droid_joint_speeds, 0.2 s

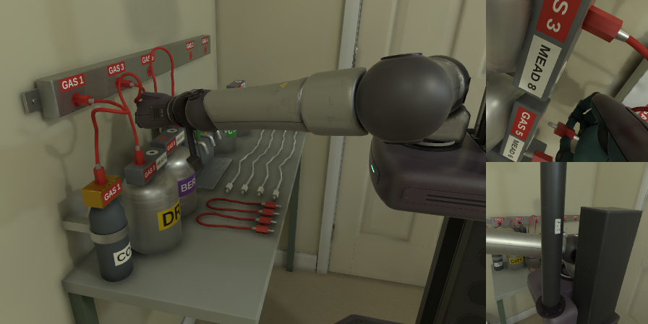R joints -72 81 -78 103 -32 3 36, 637 20 251, 33 -91 -26, 94 34 -1, 3, tips 18 34 106, 18 58 108, 7 45 62, -10 43 55, -22 42 51. Torso joints 698. Base. Camera 239 761 508, 23 -88 -41, -97 -26 0

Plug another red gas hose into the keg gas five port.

[-0.01, 0.05, 0.00, 0.01, 0.02, -0.02, 0.02, 1.00, 0.000, 0.000, 0.000, 0.000, 0.000, 0.000, 0.000, 0.000, 0.000, 0.000, 0.000, 0.000, 0.000, 0.000, 0.000, 0.000, 0.000, 0.000, 0.00]
